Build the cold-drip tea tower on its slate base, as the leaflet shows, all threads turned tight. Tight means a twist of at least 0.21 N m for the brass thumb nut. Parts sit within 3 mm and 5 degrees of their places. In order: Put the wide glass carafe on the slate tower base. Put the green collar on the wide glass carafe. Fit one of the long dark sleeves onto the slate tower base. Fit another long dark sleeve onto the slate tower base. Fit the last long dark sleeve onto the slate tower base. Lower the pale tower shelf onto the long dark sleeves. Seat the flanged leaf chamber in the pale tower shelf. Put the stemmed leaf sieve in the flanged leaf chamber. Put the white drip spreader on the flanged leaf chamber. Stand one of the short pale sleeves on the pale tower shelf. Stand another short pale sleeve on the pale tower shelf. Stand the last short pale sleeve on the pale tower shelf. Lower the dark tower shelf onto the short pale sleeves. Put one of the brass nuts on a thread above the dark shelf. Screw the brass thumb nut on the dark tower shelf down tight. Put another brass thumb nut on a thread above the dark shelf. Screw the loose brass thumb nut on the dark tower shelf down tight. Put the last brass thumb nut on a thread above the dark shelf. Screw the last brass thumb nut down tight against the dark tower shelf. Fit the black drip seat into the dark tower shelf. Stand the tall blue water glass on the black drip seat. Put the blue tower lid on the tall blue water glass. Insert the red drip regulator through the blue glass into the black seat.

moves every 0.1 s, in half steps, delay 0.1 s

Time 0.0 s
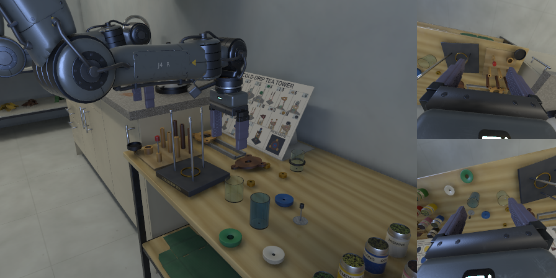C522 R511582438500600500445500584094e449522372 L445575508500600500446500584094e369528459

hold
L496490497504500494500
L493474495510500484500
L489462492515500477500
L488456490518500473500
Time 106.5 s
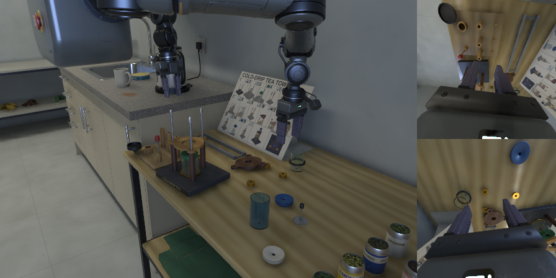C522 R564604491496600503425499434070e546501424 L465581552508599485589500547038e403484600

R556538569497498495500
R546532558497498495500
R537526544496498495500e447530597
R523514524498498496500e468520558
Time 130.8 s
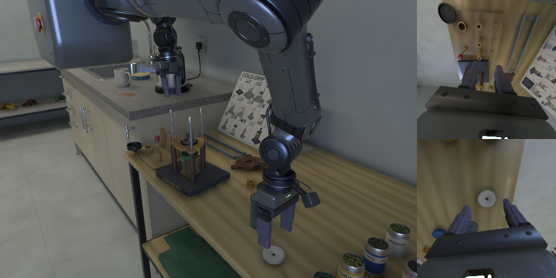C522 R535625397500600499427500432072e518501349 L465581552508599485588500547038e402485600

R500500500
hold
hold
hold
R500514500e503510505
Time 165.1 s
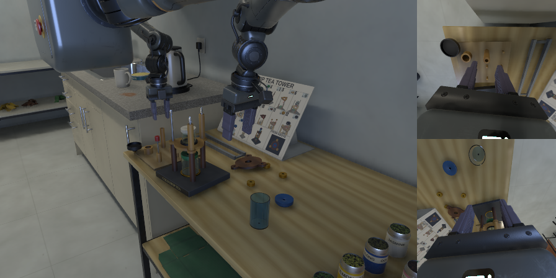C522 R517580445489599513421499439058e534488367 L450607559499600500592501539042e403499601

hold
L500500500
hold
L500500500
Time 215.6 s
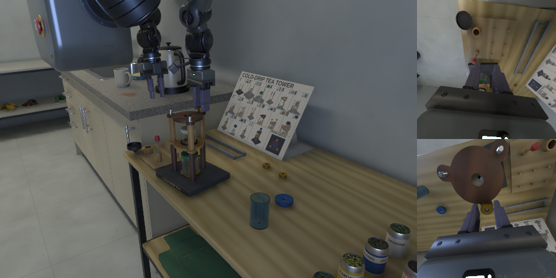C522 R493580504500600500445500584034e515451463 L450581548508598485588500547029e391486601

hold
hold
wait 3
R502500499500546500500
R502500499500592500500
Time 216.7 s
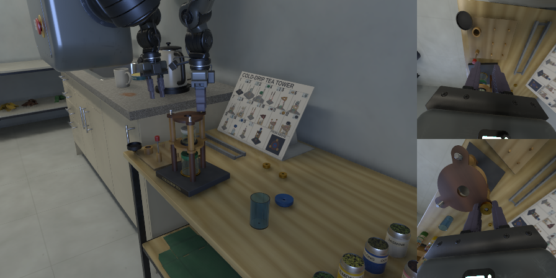C522 R493580504500600500528500596027e522457460 L450581548508598485588500547029e391486601

R500500500500610500500
R500500500500610500500
R500500500500610500500e520524490
R500500500501610502500
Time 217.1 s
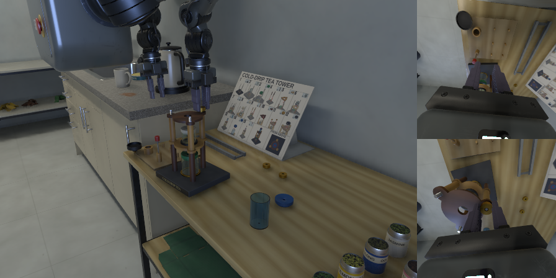C522 R493580504501600500585500553027e526462459 L450581548508598485588500547029e391486601

R502500499503610501500
R502500499500610500500e514522493
R502500499500610500500
R502500499500610500500
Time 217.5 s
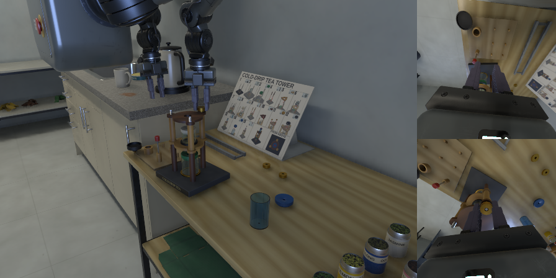C522 R493580504500600500593500462027e531468456 L450581548508598485588500547029e391486601

R502500499500608500500
R502500499500608500500e509522496
R502500499500610500500
R502500499500610500500
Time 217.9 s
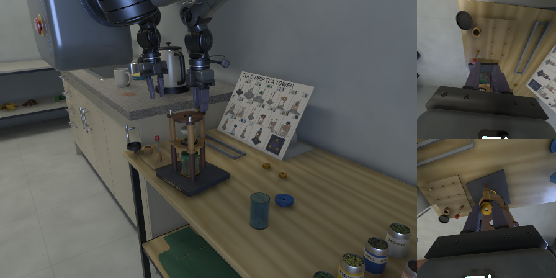C522 R493580504501600500534500406027e533474455 L450581548508598485588500547029e391486601

R502500499500610500500e512524492
R502500499500610500500
R502500499500610500500e508520494
R502500499500610500500
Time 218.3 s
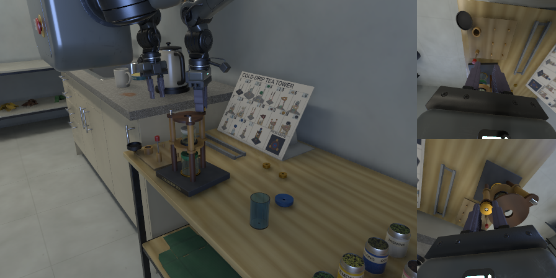C522 R493580504500600500453500412027e535480453 L450581548508598485588500547029e391486601

R502500499500610500500e504514498
R502500499500610500500e500494500
R502498499500610500500
R502498499500606500500e505512496
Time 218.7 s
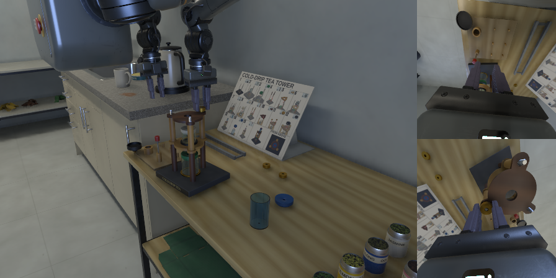C522 R493580504500600500403500476027e536482453 L450581548508598485588500547029e391486601

R502498499500594500500
R502498499500576500510
R502498499500544500507
R502498499500516500500
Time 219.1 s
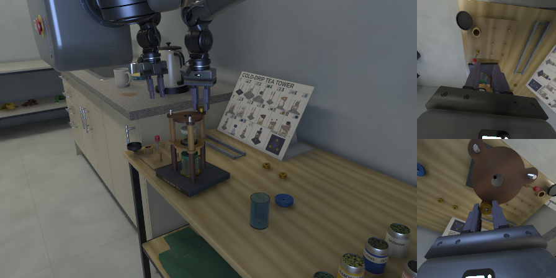C522 R493581504500600500406501535027e537485453 L450581548508598485588500547029e391486601

hold
hold
hold
hold
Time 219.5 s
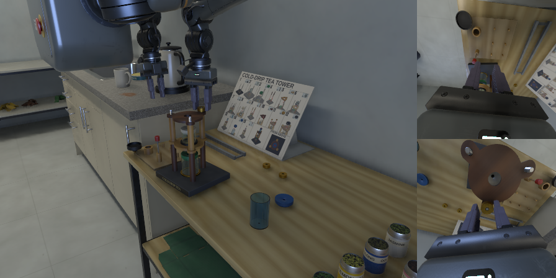C522 R493580504501600500409501542034e537485452 L450581548508598485588500547029e391486601

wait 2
R498500501500454500500e495486504
R500500500500408500500
R500500500500392500500
R499500498500392500500e495474503
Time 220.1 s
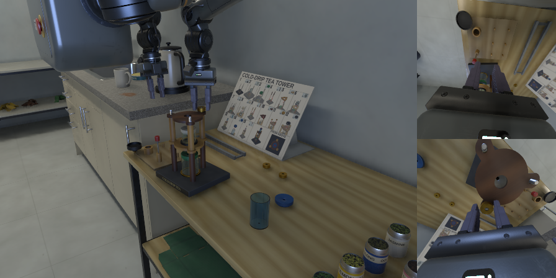C522 R493580504501600500400501498034e536482453 L450581548508598485588500547029e391486601

R498500501500392500500
R500500500500392500500
R500500500500392500500e491472504
R500500500500390500500
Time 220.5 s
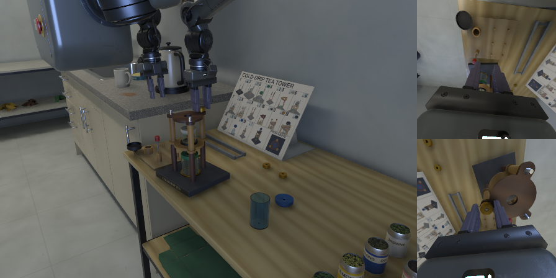C522 R493580504500600500433500425034e534476454 L450581548508598485588500547029e391486601

R500500500500390500500
R500500500500392500500e486476509
R500500500499392498500
R500498500500392500500
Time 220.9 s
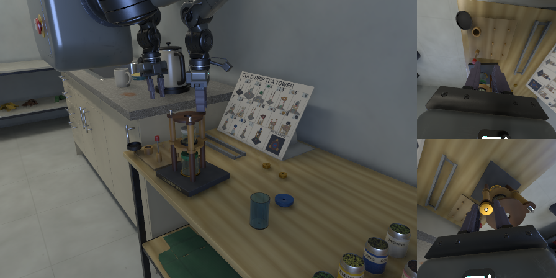C522 R493581504500600500500500400034e532472455 L450581548508598485588500547029e391486601

R500500500500392500500e486472507
R500500500500390500500
R500500500500390500500
R500500500500392500500e483472506
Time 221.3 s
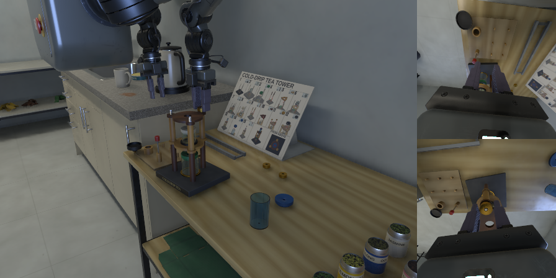C522 R493580504500600500581500441034e528465457 L450581548508598485588500547029e391485601

R500498500500392500500
R500500500500392500500
R500500500500390500500
R500500500500390500500e475472512
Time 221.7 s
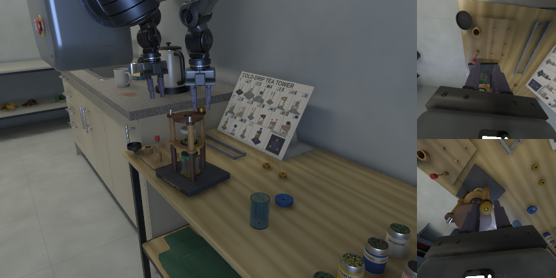C522 R493581504500600500598500519034e524459459 L450581548508598485588500547029e391486601

R500500500500392500500
R500498500500392500500
R500500500500392500500
R500500500500392500500
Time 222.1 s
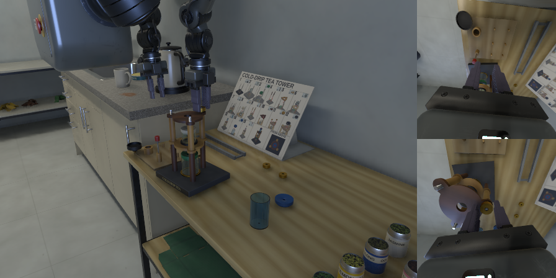C522 R493580504500600500560500580034e520455461 L450581548508598485588500547029e391486601

R500500500500390500500e487488504
R500500500500394500500
R500500500500406500500
R500500500500424500483
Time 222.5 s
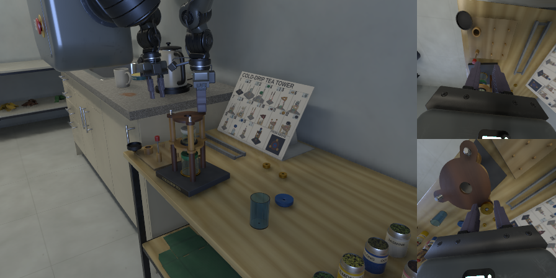C522 R493580504500600500474500597034e515451463 L450581548508598485588500547029e391486601

R500500500500456500500
R500498500500484500500
hold
hold
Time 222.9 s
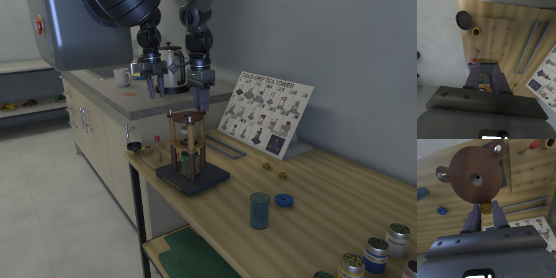C522 R493580504500600501448500585027e514450464 L450581548508598485588500547029e391486601

hold
hold
R500500500500546500500
R500500500500590500500
R500500500500604500500
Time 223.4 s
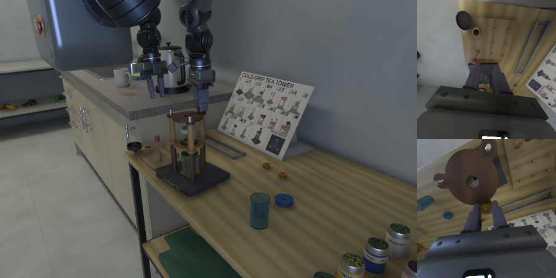C522 R493580504500600500479500598027e516452463 L450581548508598485588500547029e391486601

R500500500500604500500
R500500500500604500500
R500500500501606502500e523522489
R500500500501606502500
